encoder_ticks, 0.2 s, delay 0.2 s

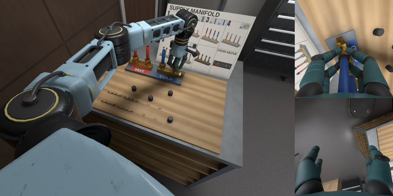R joints 151 54 -130 92 -58 101 119, 447 -320 360, 0 0 -100, 0 100 0, 112, tips 19 -66 131, 19 66 131, -19 66 131, -19 -66 131. L joints 81 37 -82 50 -98 88 -165, 608 334 87, -1 0 -100, -100 -3 1, 8, tips 19 12 131, 19 -13 131, -19 -7 131, -19 7 130. Torso joints 731. Base. Head 44 53. Camera 109 52 563, 43 42 -80, 69 -72 0
3761,2659,565,3096,1390,3201,3406,112,19,-66,131,19,66,131,-19,66,131,-19,-66,131,2968,2463,1120,2622,936,3048,176,8,19,12,131,19,-13,131,-19,-7,131,-19,7,130,731,0,0,2048,2545,2649

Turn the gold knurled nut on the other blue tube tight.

3761,2660,564,3097,1390,3201,3406,112,19,-66,131,19,66,131,-19,66,131,-19,-66,131,2967,2462,1122,2620,935,3050,251,21,19,19,131,19,-20,131,-19,-16,131,-19,16,130,731,0,0,2048,2545,2649
